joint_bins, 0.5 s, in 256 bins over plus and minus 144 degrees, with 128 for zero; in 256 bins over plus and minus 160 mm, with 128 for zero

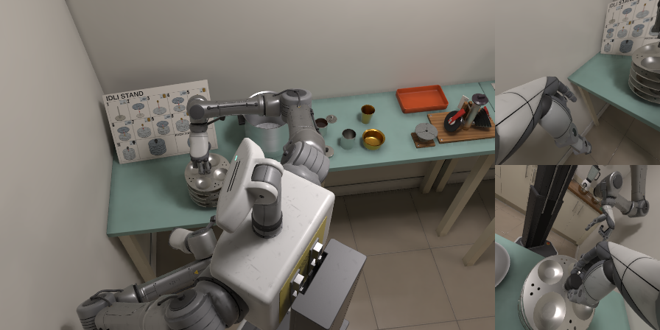R joints 34 59 -38 102 103 -87 -81, 516 -313 178, 0 0 -100, -49 87 0, 26, tips 15 26 134, 26 69 136, 7 68 135, -11 44 69. L joints 51 24 -103 128 4 -103 136, 398 -44 145, 6 -25 -97, -97 -22 0, 61, tips 10 1 134, 16 -103 136, 7 -47 80, -11 -44 71. Torso joints 941. Base. Camera -208 413 1564, 35 -47 -81, -84 -54 -5

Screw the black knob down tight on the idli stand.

114 133 133 143 104 154 178 27 128 133 126 127 125 127 128 125 127 128 128 124 128 128 128 128 128 128 128 149 128 128 128 128 128 128 128 128 128 128 128 128 127 128 128 128
